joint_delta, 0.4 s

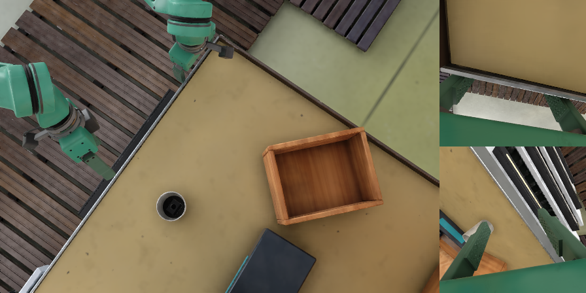R joints -18 -18 0 137 125 117 88, 375 -179 1101, 44 -13 -89, -81 37 -45, 82. L joints -15 -16 25 93 135 126 150, 380 137 973, 0 0 -100, 0 -100 0, 104. Torso joints 506. Camera 631 -144 2065, -7 13 -99, 82 57 1

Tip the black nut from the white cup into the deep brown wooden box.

R460490491485497328342500
